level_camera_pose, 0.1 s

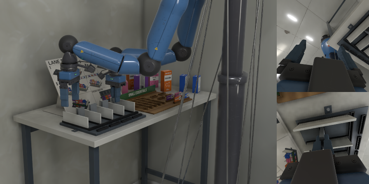R -109 571 2067, 0 100 1, 78 0 -63, 11. L -269 465 1663, 0 100 0, 26 0 97, 94. Base. Camera 640, 0 25 97, 100 0 0
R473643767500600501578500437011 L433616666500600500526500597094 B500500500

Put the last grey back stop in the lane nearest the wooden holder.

R473643767500600501578500437024
